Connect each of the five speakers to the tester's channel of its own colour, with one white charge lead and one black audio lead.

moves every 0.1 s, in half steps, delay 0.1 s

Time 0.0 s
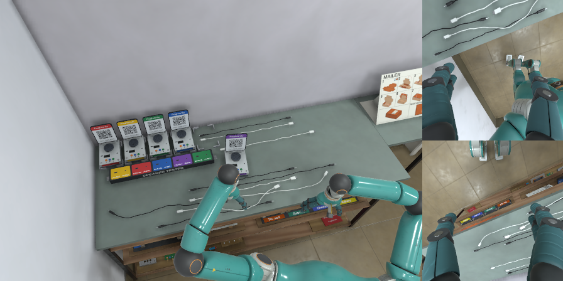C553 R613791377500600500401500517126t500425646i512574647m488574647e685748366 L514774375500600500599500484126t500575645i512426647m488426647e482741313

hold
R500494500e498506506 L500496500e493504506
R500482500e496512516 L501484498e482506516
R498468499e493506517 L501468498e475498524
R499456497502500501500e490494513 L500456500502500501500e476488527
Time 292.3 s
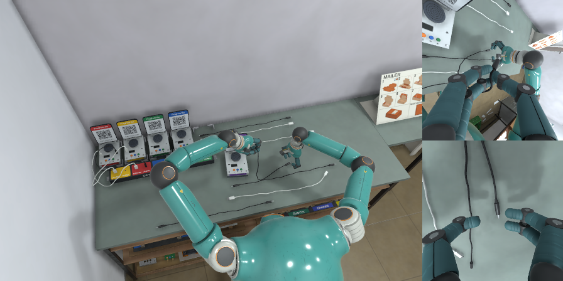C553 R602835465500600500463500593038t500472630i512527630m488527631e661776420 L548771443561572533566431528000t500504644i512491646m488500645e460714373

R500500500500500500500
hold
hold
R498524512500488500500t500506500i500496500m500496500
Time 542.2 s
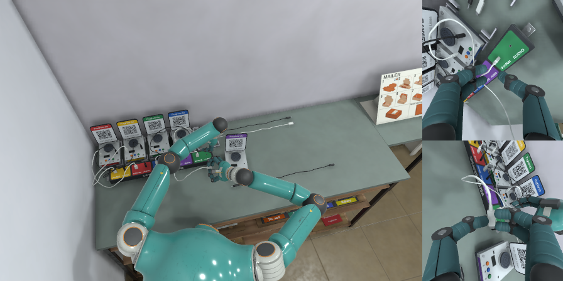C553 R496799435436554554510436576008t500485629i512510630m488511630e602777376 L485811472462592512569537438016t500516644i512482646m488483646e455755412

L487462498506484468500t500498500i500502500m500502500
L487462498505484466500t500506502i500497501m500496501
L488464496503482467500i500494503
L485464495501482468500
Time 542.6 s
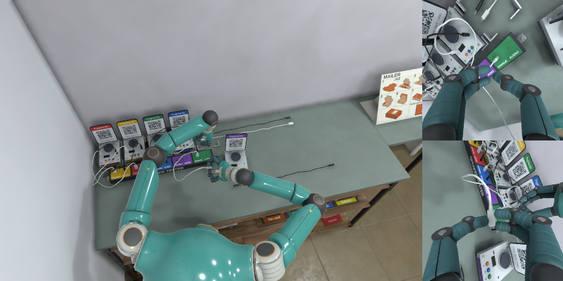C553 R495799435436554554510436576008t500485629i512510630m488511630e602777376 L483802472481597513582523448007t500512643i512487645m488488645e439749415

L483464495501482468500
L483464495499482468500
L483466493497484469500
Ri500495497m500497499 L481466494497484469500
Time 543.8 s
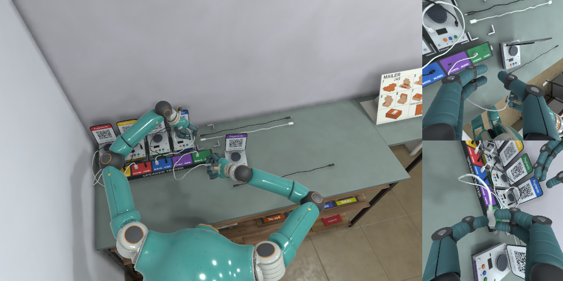C553 R493796440436554554510436576008t500485629i512510630m488511631e599775379 L473778467546588511588455486017t500518645i512483647m488483646e397750408

R466458576 L481474481489486468500
R467458573 L483478476487488471500
R473466561 L492490473490492478500
R482476545 L503502473493496487500
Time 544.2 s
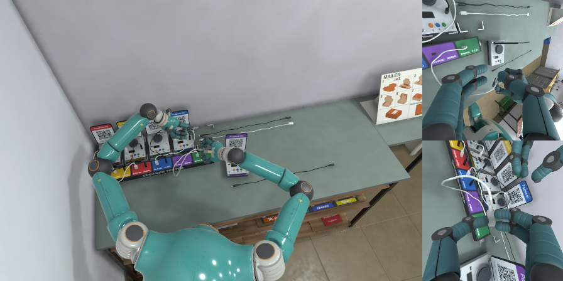C553 R485786458436554554510436576008t500485629i512510630m488511631e585768390 L468772462566574510575434501017t500518645i512483647m488483646e384754402

R492488524 L505504483
L502500495499500498500
hold
L500500500
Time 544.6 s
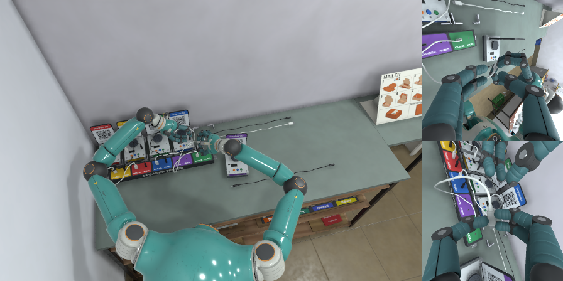C553 R484784462436554554510436576008t500485629i512510630m488511631e583767391 L469772459569572509572431503017t500518645i512483647m488483646e383755401

L503502501503500501500
L516512509514502510500
L531522515523506517500
L531520510522506513500
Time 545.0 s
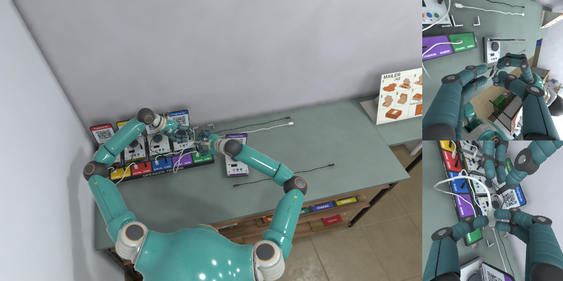C553 R484784462436554555510436576008t500485629i512510630m488511631e583767391 L470774460567574512574433500017t500518645i512483647m488483646e384755401

L522514501513504508500
L513512489506502504500
L512510479
Ri500497498m500496498 L513510476
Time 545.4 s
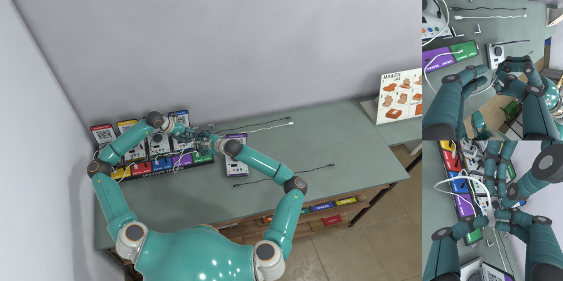C553 R484784462436554555510436576008t500485629i512510630m488511631e583767391 L475777460561577518579439490017t500517645i512483647m488483646e386755403

L517512481
L516512492e503496501
L517510500
L514508503
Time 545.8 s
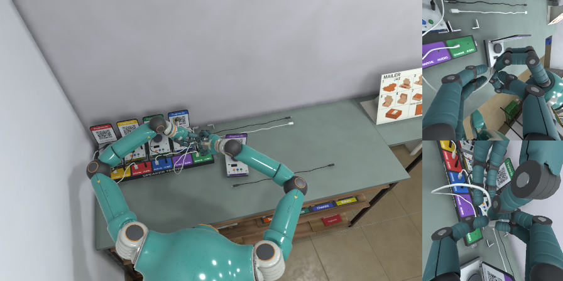C553 R484784462436554555510436576008t500485629i512510630m488511631e583767391 L479780456561577518579439490017t500518645i512483647m488483646e386755402

L510508503
L505504502
hold
hold
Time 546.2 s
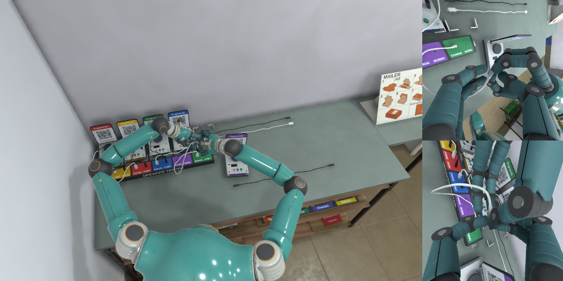C553 R484784462436554555510436576008t500485629i512510630m488511631e583767391 L481781457561577518579439490017t500518645i512483647m488483646e387755404

Lt500496500i500505500m500503500
Lm500504500
Lt500496500i500505500
Lt500496500i500506499m500504500
Lt500496500i500506500m500504500
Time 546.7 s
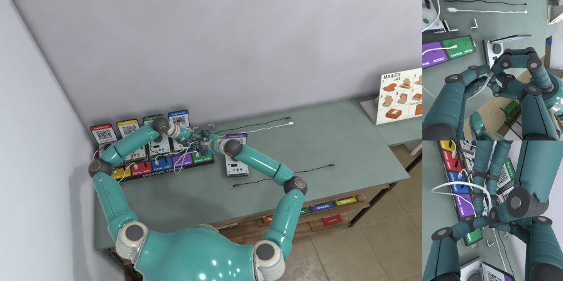C553 R484784462436554555510436576008t500485629i512510630m488511631e583767391 L481781457561577518579439490009t500514645i512488647m488487646e387755404

Lt500495500m500504500
Lt500495500i500499500m500504500
Lt500495500i500499499m500504500
Lt500494500m500504500
Lt500499499m500502500
Lt500488494i500511496m500509496
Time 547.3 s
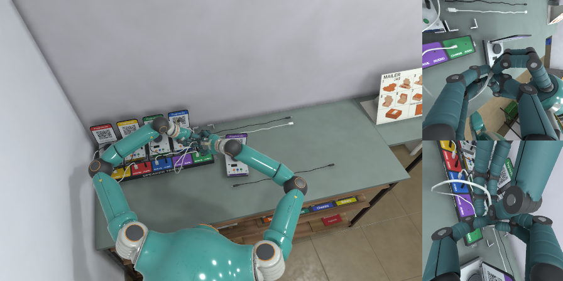C553 R484784462436554555510436576008t500485629i512511630m488511631e583767391 L481781457561577518579439490002t500509646i512488647m488491647e387755404

L500500500t500477486i500520491m500518491
Lt500469480i500526487m500525487
Lt500471481
Ri500496499 Lm500522488
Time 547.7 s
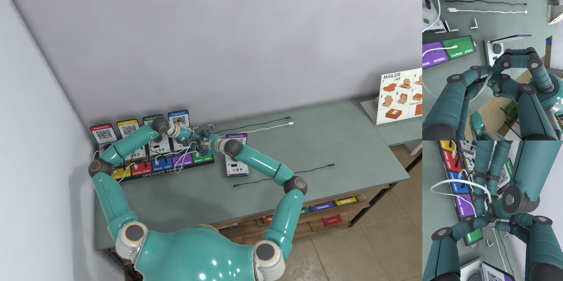C553 R484784462436554554510436576008t500486628i512511630m488511631e583767391 L481781457561577518579439490000t500505644i512490646m488493646e387755404

Rt500503499i500497499 Lt500476485i500523489m500513493
Rt500502500m500497499 Lt500480488i500520491m500509495
Lt500477486i500522490m500511494
Lt500475483i500525488m500513492
